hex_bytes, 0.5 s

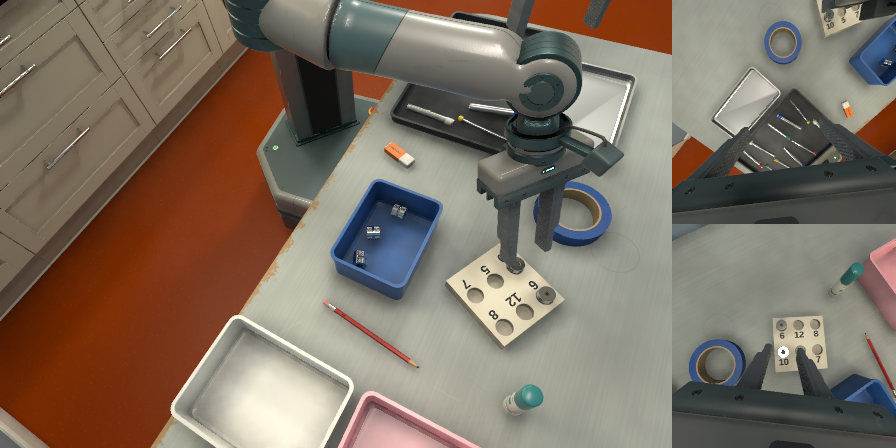R 216 576 281, 12 94 -31, -93 0 -37, 46. L 280 440 568, 0 100 0, -93 0 -37, 128. Camera 657, -9 86 50, 100 10 0

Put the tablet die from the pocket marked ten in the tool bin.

7FB8077F4800800800A348007FF800800800800000
